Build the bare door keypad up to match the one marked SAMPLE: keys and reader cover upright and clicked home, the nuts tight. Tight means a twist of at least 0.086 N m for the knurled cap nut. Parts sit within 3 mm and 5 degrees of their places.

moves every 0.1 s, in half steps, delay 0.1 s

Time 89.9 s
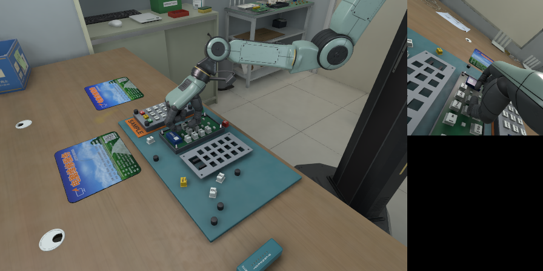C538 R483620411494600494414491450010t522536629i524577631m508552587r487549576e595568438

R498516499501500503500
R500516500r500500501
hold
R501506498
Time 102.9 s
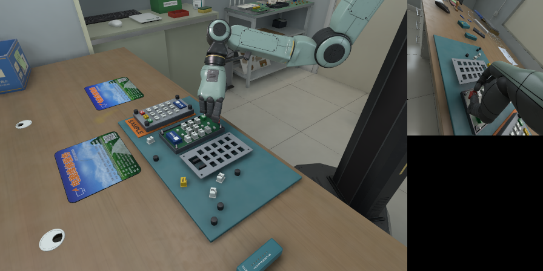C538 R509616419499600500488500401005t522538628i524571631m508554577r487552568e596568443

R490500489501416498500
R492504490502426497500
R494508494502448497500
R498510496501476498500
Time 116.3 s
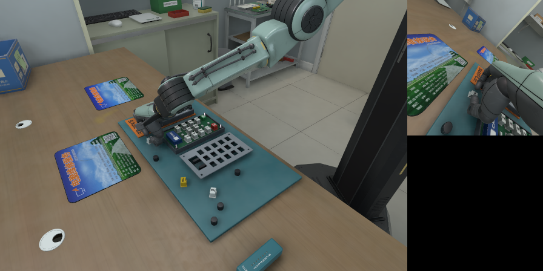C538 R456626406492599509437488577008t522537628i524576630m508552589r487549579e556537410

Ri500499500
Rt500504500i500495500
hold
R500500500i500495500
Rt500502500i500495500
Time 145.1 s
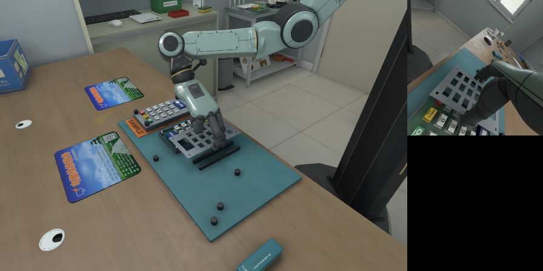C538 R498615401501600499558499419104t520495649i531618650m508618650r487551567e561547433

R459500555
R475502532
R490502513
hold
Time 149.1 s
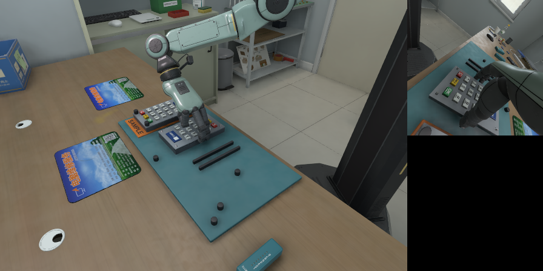C538 R489621414501600499558499419108t520492649i531620650m508620650r487552567e547533438

R500466500t500498500i500502500m500503500r500499501
R503462499t500498499i500502500r500498506
R502474501t500498500r500497508
Rr500497508
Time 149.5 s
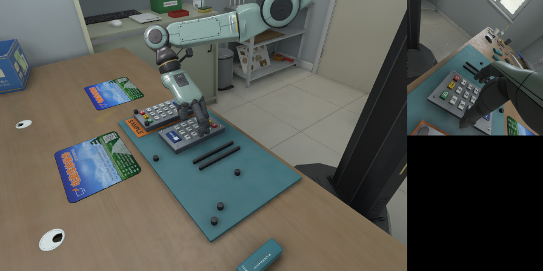C538 R489614414500600499558499419112t520491649i531622650m508622650r487551569e551538438

Rr500499506
Rr500500504
hold
hold
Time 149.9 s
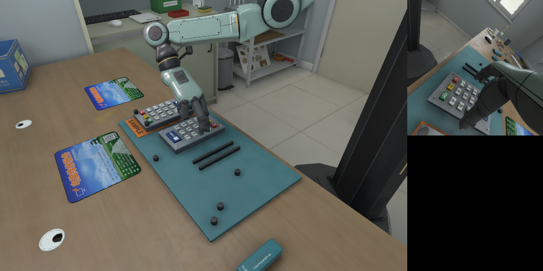C538 R489613414501600499558499419113t520490648i531622650m508622650r487548578e551538438

Ri499501500m500499500r500500501
Rt500499500i496501500m499483499
Rt500498499i492502499m498449482
Rt500498499i492502499m499436454
Rt500498500i493501499m501454446
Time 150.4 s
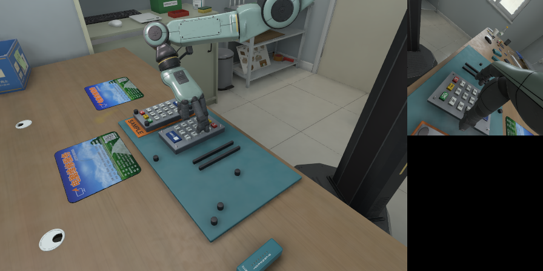C538 R489613414501600499558499419104t519489648i527624650m507599647r487549580e551538438

Rm502481460
hold
hold
hold
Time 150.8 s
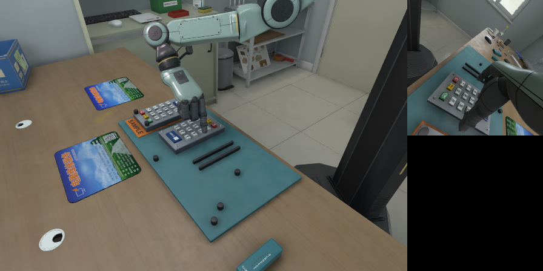C538 R489613415501600499558499419082t519487648i520624649m508552591r487549580e551538438

R500496500t500503501i499497501
R501494498t500507501i499493501
R502494497t500510501i500490501
R503496495500504500500t500511500i500490500
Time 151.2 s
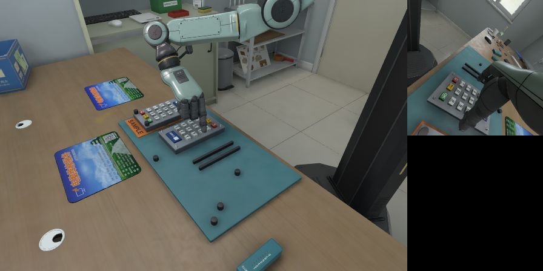C538 R489612414500600499558499419077t519490648i519621650m508552590r487549580e551538438

R507498488500508500500t500510500i500491500
R513500482500510500500t500510500i500490500
R515502479500512500500t500510500i500490498
R515500479500512500500t500510496i500489492
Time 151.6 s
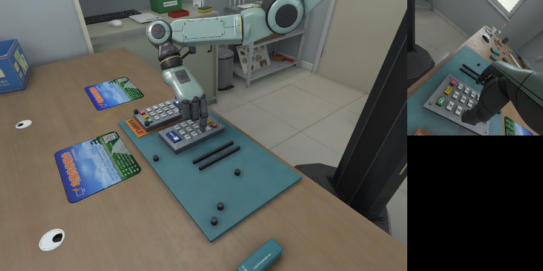C538 R491611412500600499554499416057t520503649i519607650m508552590r487549580e555542438

R516500477500514500500t501511489i501490487
R518500476500514500500t501510484i502491483
R518500476500514500500t501506487i502491488
R519500474500516500500t501506490i502491494
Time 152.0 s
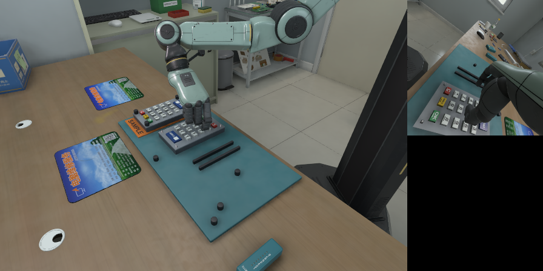C538 R495611407500600500545499411035t521518639i521592636m508552590r487549580e562549436

R520502472500518500500t501508495i501490499
R522502472500518500500t501510497i501490500
R523500470497518501500t501509499i501495500
R522500469497520501500i501495500
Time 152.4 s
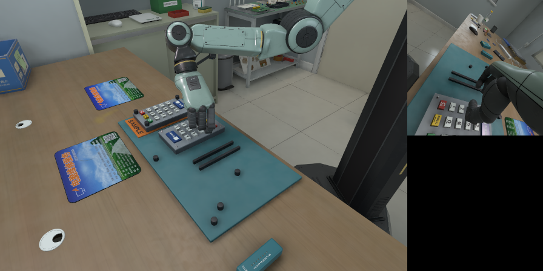C538 R499611401500600500533500406019t522527629i523580630m508552590r487549580e569555435

R524500465500520500500t500506500
R527500465500520500500t500501500i500499500
R528500463500522500500t500501499i500495498m500500498r500500499
R528500463500524500500t500498500i500499500m500501499r500499500
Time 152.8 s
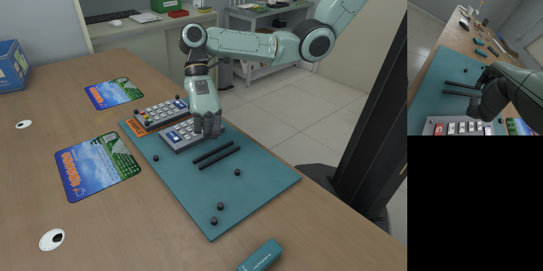C538 R504611393500600500518500402010t522535629i524576630m508552590r487549580e579561433

R528500463500524500500t500502500r500500501
R528502463498522499500t500502500i500499500r500500501
R526502462498522499500t501508497i501493497m500500497r500501497
R526500462500522500500t500502500i500501500m500500501r500500499
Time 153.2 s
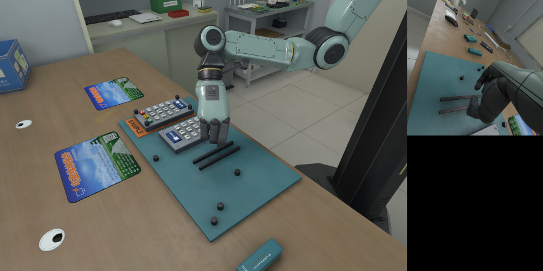C538 R510611385500600500500500400009t522536628i524574630m508553589r487548580e588565432

R528500463499522502500t500501501
R527500465499522502500r500500502
R524504465500522500500r500500501
R523512467500520500500
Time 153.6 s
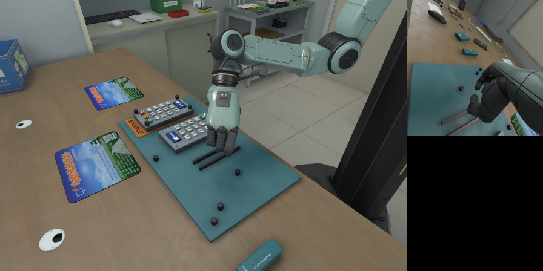C538 R516611376500600500482500402006t523538629i524574630m508553590r487548579e598569431

R521528470500518500500
R516540477499514502500
R511548486499508502500
R505550496
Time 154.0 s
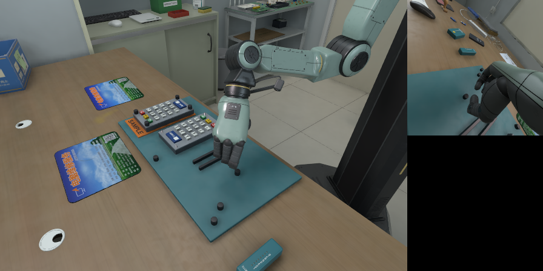C538 R520617370500600500469500405006t523538629i524575630m508553590r487548580e604571430

R502540501
R500528500
R500514500
hold
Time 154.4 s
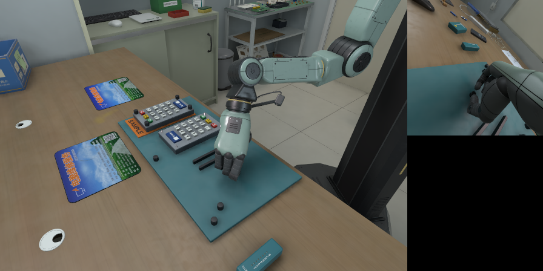C538 R521626369500600500468500405006t523538629i524575630m508553590r487548580e606571431

hold
hold
Rt500504500i500497501
Rt499505500i500496501
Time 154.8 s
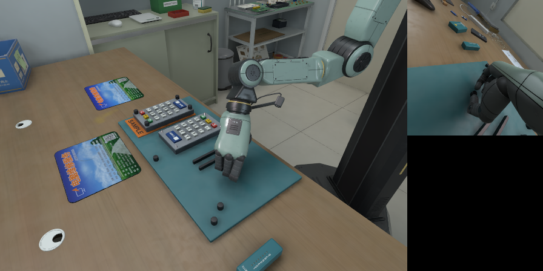C538 R521626369500600500468500405006t523538629i524575630m508553590r487548580e606571431

Ri500495500
Rt500503500i501494500
Rt500498500i500499500
Rt501500498i501498498m500500498r500500499
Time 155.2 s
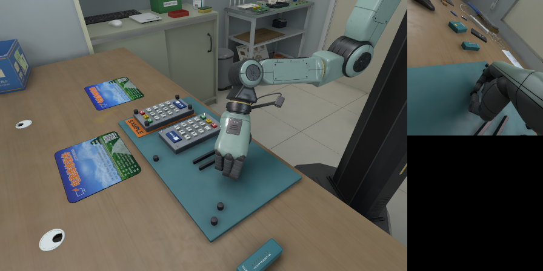C538 R521626369499600500468500405000t522542629i524570632m508553590r487548580e606571431

Rt501502498i501497497m500499496r500500496
hold
R500494500t500504499i500497499m500500496r500500496
R500484500m500500496r500500497
